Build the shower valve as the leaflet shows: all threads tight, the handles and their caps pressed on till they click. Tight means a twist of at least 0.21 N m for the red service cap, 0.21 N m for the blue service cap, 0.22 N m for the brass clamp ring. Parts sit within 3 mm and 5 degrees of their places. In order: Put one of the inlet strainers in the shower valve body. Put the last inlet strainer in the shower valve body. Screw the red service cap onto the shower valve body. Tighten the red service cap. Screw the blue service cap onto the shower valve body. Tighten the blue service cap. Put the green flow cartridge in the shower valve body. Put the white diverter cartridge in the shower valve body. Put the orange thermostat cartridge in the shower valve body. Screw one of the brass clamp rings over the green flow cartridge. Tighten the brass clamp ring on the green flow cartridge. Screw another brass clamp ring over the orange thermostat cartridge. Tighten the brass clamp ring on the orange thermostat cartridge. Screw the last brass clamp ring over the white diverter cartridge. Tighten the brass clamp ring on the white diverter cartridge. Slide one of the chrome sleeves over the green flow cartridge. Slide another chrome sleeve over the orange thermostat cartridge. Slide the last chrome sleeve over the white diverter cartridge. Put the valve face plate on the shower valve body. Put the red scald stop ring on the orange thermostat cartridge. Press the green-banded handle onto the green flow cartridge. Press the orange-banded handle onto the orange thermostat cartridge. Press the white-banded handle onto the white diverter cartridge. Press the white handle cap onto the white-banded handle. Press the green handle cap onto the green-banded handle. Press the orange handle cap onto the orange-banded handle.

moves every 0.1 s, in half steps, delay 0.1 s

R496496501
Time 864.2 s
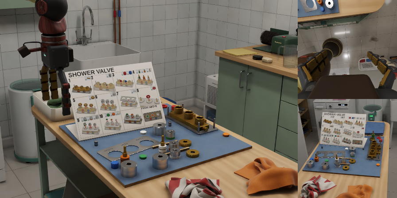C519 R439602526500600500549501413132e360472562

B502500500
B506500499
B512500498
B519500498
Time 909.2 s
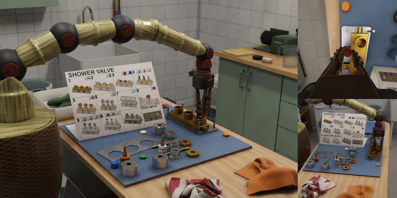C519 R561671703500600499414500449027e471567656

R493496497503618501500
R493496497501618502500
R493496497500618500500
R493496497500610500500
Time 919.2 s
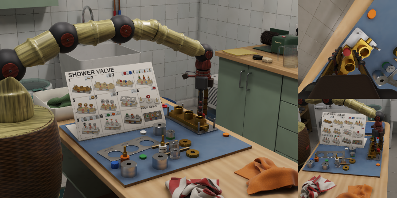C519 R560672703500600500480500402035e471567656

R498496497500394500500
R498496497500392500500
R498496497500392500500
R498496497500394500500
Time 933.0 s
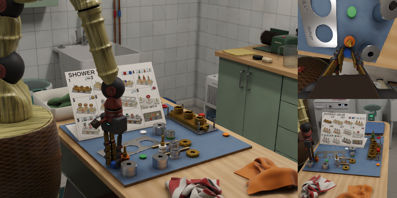C519 R470679597500600500572500430027e432512601

hold
hold
R497476499500498500500
R498450501500492500500
R501420504500476500500
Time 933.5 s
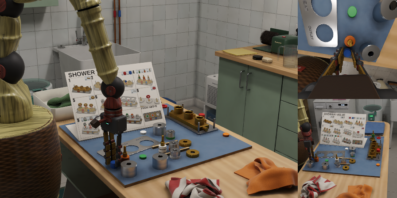C519 R469677598500600500572500431027e430511601

R503402512500460500500
R515398529500452500500
R528406548498450501500
R546432570499448503500
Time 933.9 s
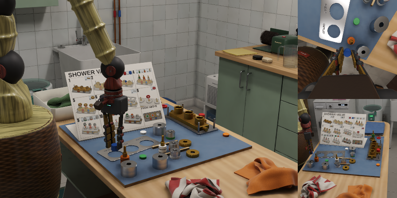C519 R471659600501600500587499450027e416500604

R556460585501448502500
R562484593503448501500
R563492595503448501500
R561496596502448499500
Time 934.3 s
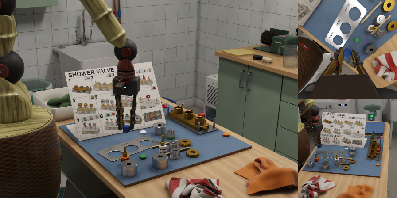C519 R482650617500600499599500485027e417498610

R561498596502448499500
R561498596502448499500
R562498598502450499500
R562498598503450498500
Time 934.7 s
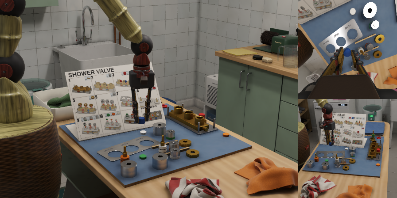C519 R495649637499600499597501522027e426503619

R561498596504448499500
R561496596503448501500
R561498596502448499500
R563498595502448499500
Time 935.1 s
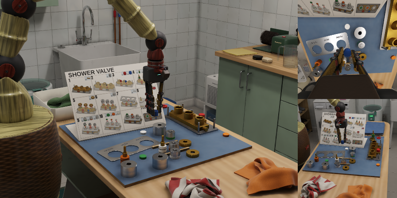C519 R508649657499600499583501556027e435509629

R562498593502448499500
R563496595502450499500
R561498596503450498500
R562498593503450498500
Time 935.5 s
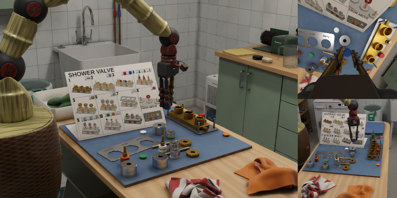C519 R522649678499600499557502582027e444519640

R561498592502448499500
R562496593502448499500
R562498593502450499500
R561504592503450498500
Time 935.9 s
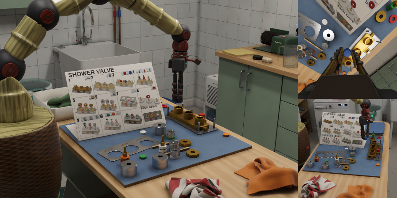C519 R535650698499600499522501597027e453532651

R557518587503450498500
R547542572503452498500
R536562553502456499500
R519564528502466499500
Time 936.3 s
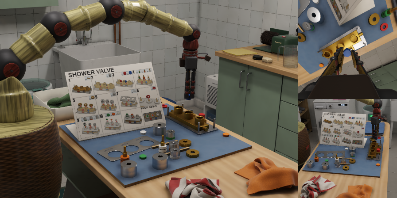C519 R547654717499600499486501599027e462553662

R506550508502478496500
R498524497502490496500
hold
hold
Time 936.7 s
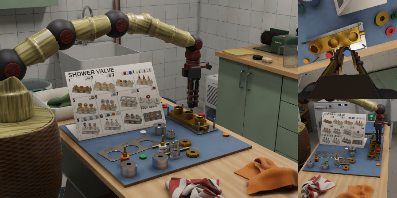C519 R550665721500600500469500595027e464563665

hold
hold
hold
R498496494
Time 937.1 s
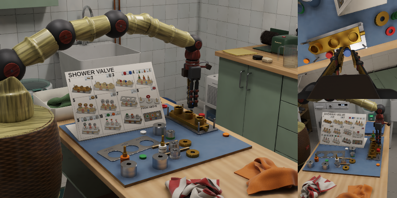C519 R550665721500600500469500595027e465564665

R497496492
hold
hold
hold
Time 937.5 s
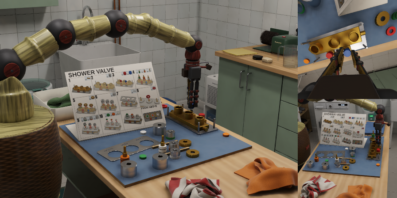C519 R550665720500600500469500595027e465563665

R498500497
R498504497
R497506495
R497506495
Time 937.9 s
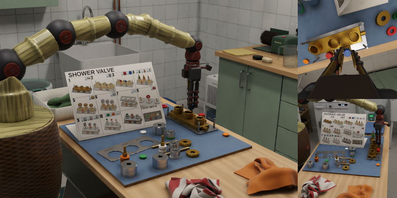C519 R550666720500600500469500595027e465564665

R497506495
R497508495
R498508497
R498506497
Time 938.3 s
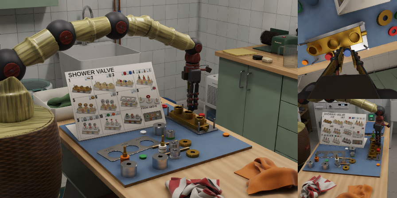C519 R550669720500600500469500595027e465565665

R498504497
R497504495
R497504495
R497504495
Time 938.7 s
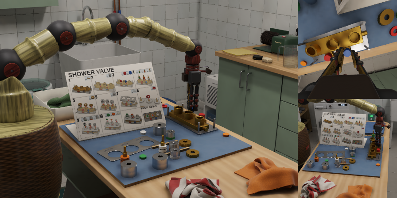C519 R550670720500600500469500595027e465566665

R497496495
hold
hold
hold
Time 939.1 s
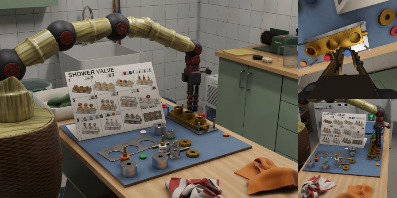C519 R550671720500600500469500595027e465566665

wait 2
R498496497500544500500
R498496497500590500500
R498496497502612499500
R498496497502612499500
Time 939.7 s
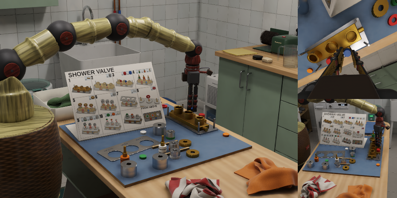C519 R550671720500600500500500600027e465567665

R498496497502612499500
R498496497503614501500
R497496495503614501500
R497496495502612499500
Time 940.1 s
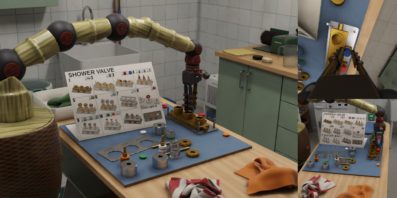C519 R550671720500600500573500568027e465567665

R497496495502612499500
R497496495502614499500
R495496496502614499500
R495496496502612499500
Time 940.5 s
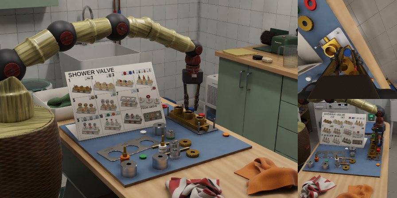C519 R550671720500600500600500493027e465566665

R495496496500612500500
R495496496500614500500
R495496496500614500500
R495496496503612501500
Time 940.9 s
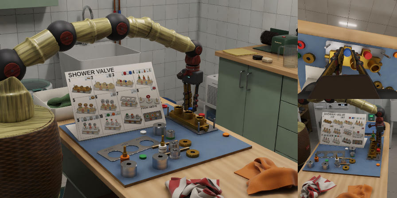C519 R550671720500600500563500422027e465566665

R495496496503612501500
R496496498500614500500
R496496498501614502500
R496496498503612501500
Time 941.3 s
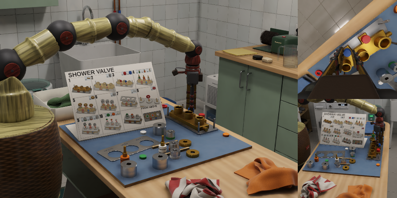C519 R550671720500600500486500401027e465566665

R496496498502612499500
R496496498502614499500
R496496498502614499500
R496496498502612499500
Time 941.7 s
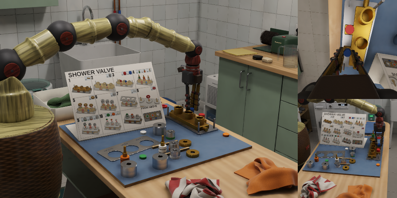C519 R550671720500600500418500443027e465567665

R496496498502612499500
R496496498502614499500
R498496497502614499500
R498496497502606499500
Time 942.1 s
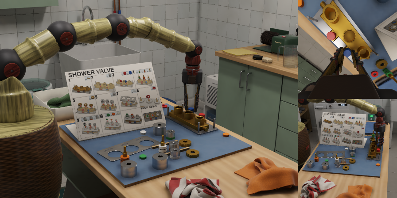C519 R550671720500600500402500522027e465567665

R498496497502568499500
hold
hold
hold
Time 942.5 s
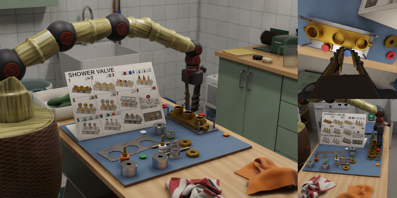C519 R550671720500600500425500566027e465567665

R498496497500504500510
R498496497500506500508
R498496497500508500500
R498496497500500500500
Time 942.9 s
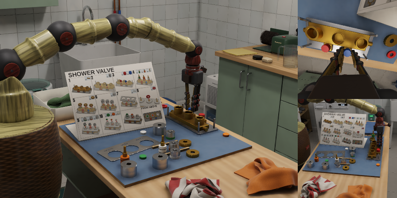C519 R550671720500600500427500568027e466567665

R498496497500458500500
R498496497500412500500
R497494495500390500500
R495494496500386500500
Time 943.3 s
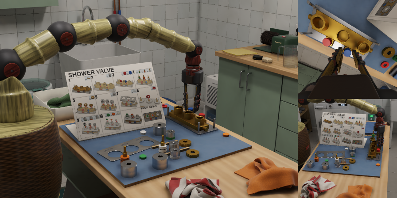C519 R550671720500600500406500535035e466567665

R497494495500384500500
R498498497500384500500
R498498497500384500500
R498496497500386500500
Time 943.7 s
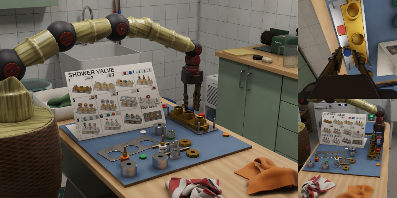C519 R550671720500600500412500453035e465567665

R497494495500386500500
R497496495500386500500
R498498497500384500500
R498496497500384500500
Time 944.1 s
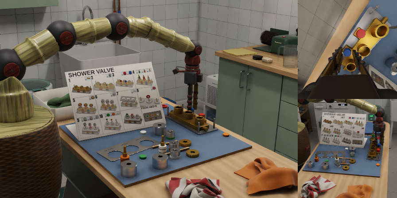C519 R550671720500600500475500403035e465566665

R498496497500386500500
R498496497500386500500
R497496495500384500500
R497496495500384500500
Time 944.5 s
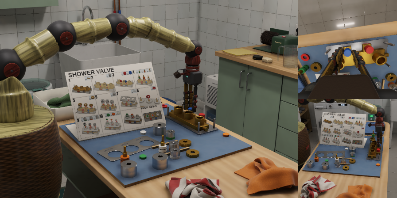C519 R550671720500600500556500417035e465566665

R498496497500386500500
R498496497499386498500
R498496497499384498500
R498494497500384500500
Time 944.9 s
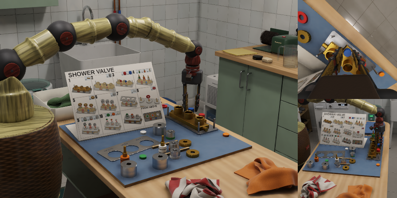C519 R550671720500600500599500486035e465567665

R498496497500386500500
R498496497500394500482
R497496495500428500500
R497496495500468500500
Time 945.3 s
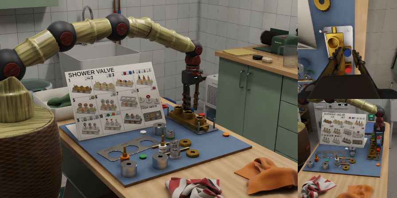C519 R550671720500600500580500560035e466567665

R498496497500490500500
R498496497500502500500
R496496498500542500500
R497496495500586500500
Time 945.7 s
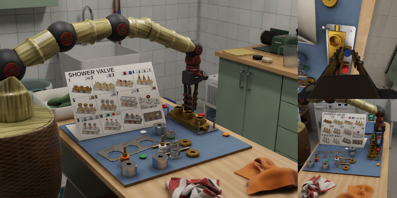C519 R550671720500600500578500563028e466567665

R495496496502610499500
R497496495502616499500
R495496496500616500500
R495496496500616500500
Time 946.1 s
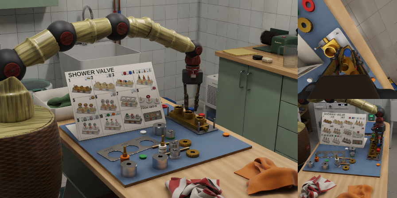C519 R550671720500600500599500489027e465566665

R495496496500614500500
R495496496502614499500
R495496496502616499500
R495496496500616500500
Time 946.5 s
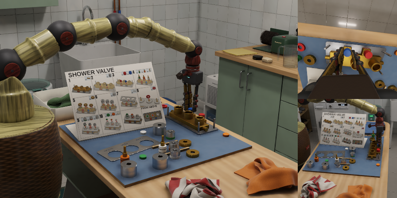C519 R550671720500600500559500419027e465566665

R496496498501614502500
R496496498501614502500
R496496498502616499500
R496496498502616499500
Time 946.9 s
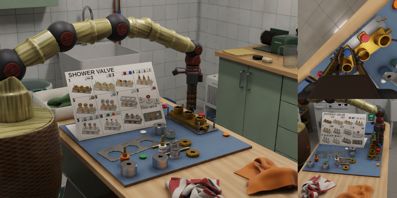C519 R550671720500600499479499402027e466567665

R496496498502616499500
R496496498503614501500
R496496498503614501500
R496496498502616499500
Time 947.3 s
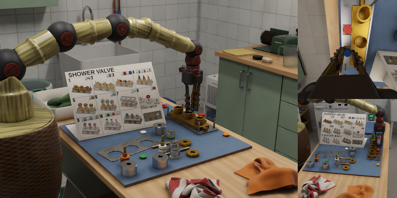C519 R550671720499600499413499450027e466567665

R496496498502616499500
R496496498502614499500
R498496497502614499500
R498496497502608499500
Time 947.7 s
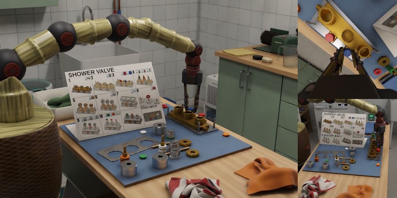C519 R550671720499600500405499531027e466567665

R498496497501570497500
hold
R498496497500504500500
hold
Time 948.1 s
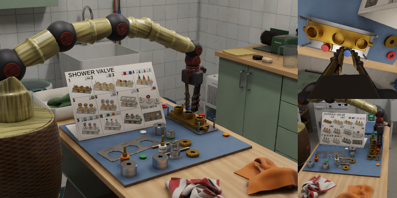C519 R550671720500600500425500566027e466567665

hold
R498496497500502500510
R498496497500506500508
R498496497500508500500
R498496497500500500500
